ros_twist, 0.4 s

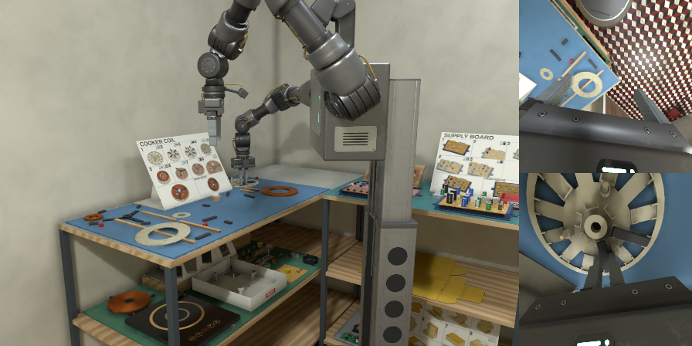R 398 -663 866, 0 0 -100, -92 -38 0, 13. L 441 116 1170, 0 0 -100, 0 100 0, 110. Base. Camera 303 1316 1312, 1 -98 -20, -100 -1 -1

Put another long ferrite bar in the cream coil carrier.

right_twist: {linear: {x: -0.001, y: 0.000, z: 0.006}, angular: {x: 0.00, y: 0.00, z: 0.00}}
right_gripper: {position: 0.028}
left_twist: {linear: {x: 0.000, y: 0.000, z: 0.000}, angular: {x: 0.00, y: 0.00, z: 0.00}}
left_gripper: {position: 0.110}
cmd_vel: {linear: {x: 0.000, y: 0.000}, angular: {z: 0.000}}
